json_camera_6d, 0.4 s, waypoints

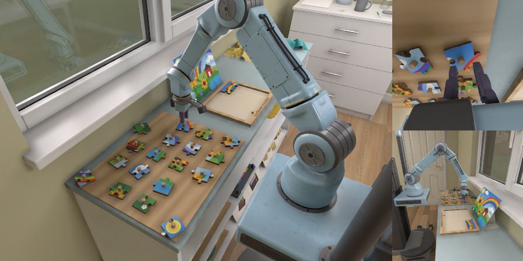R -51 -43 1079, 0 77 64, 39 -59 71, 25. Base. Camera 1504, 0 -77 -63
{"arm": {"position": [-0.051, -0.043, 1.079], "rotation": [-0.921, -0.248, 0.299, 0.388, -0.588, 0.709], "gripper": 0.025}, "base": [0.000, 0.000, 0.000]}

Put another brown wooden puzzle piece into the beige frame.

{"arm": {"position": [-0.052, -0.025, 1.092], "rotation": [-0.922, -0.248, 0.298, 0.388, -0.588, 0.710], "gripper": 0.025}, "base": [0.000, 0.000, 0.000]}
